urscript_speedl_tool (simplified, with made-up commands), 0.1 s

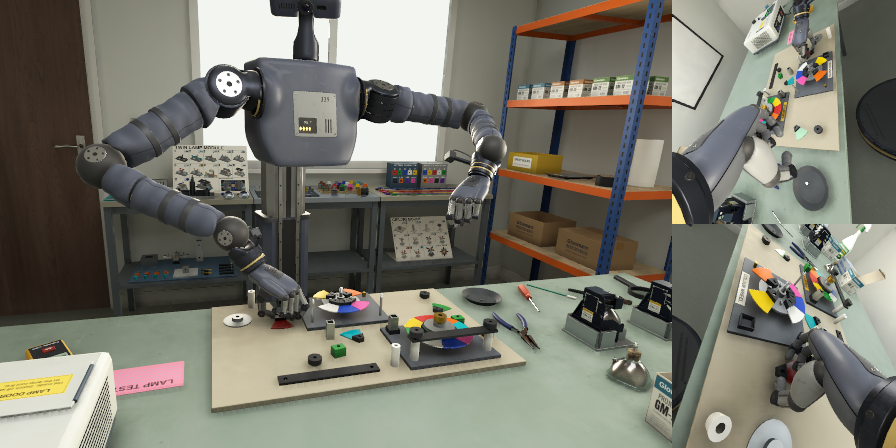R -104 434 839, 0 100 0, 99 0 -13, 18, tips 17 24 107, 17 70 108, 6 44 74, -10 40 66, -21 39 60. L 317 256 1016, 0 100 0, 67 0 74, 14, tips 17 -26 107, 17 -68 108, 6 -43 74, -9 -40 66, -22 -39 59. Base. Camera 444, 1 24 97, 100 -3 0

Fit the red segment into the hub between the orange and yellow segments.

right: speedl(in_tool([0.000, 0.000, 0.000, 0.00, 0.00, 0.00]), a=5)
right: rq_move(218)
right: set_thumb([-0.002, 0.045, -0.004])
right: set_index([0.000, -0.047, -0.003])
right: set_middle([0.000, 0.000, 0.000])
right: set_ring([0.000, 0.000, 0.000])
right: set_little([0.000, 0.000, 0.000])
left: speedl(in_tool([0.000, 0.000, 0.000, 0.00, 0.00, 0.00]), a=5)
left: rq_move(216)
left: set_thumb([0.000, 0.000, 0.000])
left: set_index([0.000, 0.000, 0.000])
left: set_middle([0.000, 0.000, 0.000])
left: set_ring([0.000, 0.000, 0.000])
left: set_little([0.000, 0.000, 0.000])
set_base([0.000, 0.000, 0.00])
